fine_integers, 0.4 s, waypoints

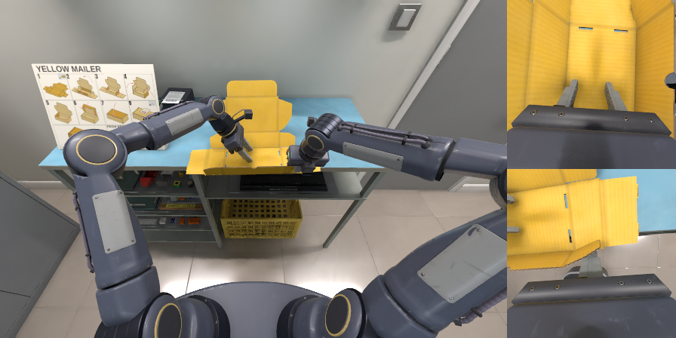R 486 -150 41, 34 7 -94, 2 -100 -6, 0. L 578 15 18, 1 -51 -86, -100 0 -1, 49. Base. Head 0 49. Camera 50 0 535, 66 0 -75, 0 -100 0
48624,-14991,4053,-30300,-115,-5317,0,57843,1545,1826,19212,-19277,5332,4866,0,0,0,-15,8495

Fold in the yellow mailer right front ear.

53191,-11442,2879,-29565,-45,-5204,0,57737,1504,1228,19240,-19303,5248,4958,5,4,0,-28,8496
